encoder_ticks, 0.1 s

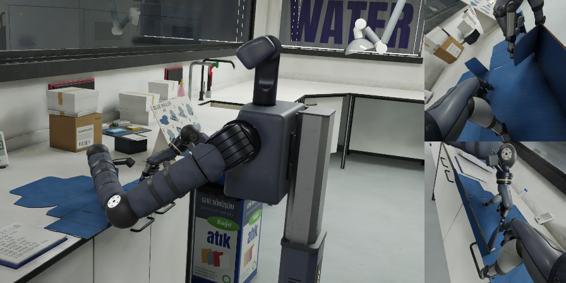R joints 26 32 -31 128 41 -81 11, 461 -88 55, 10 9 -99, 74 66 14, 61, tips 15 -5 124, 14 99 125, 6 44 74, -10 40 66, -22 39 60. L joints 50 24 -49 88 65 -70 -22, 573 42 13, 2 -2 -100, -41 91 -3, 75, tips 14 17 119, 15 -102 125, 6 -44 75, -10 -40 66, -22 -39 60. Torso joints 714. Base. Camera -349 1374 622, 37 -90 -23, -92 -39 6
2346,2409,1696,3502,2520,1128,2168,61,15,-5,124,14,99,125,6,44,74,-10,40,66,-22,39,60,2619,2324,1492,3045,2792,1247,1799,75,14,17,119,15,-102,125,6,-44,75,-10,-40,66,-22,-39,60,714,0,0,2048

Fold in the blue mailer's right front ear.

2328,2382,1664,3553,2436,1087,2242,62,16,-5,125,15,100,125,6,43,75,-10,40,67,-21,39,60,2620,2322,1485,3037,2786,1240,1801,60,14,17,120,16,-91,127,6,-44,75,-10,-40,67,-21,-39,60,714,0,0,2048
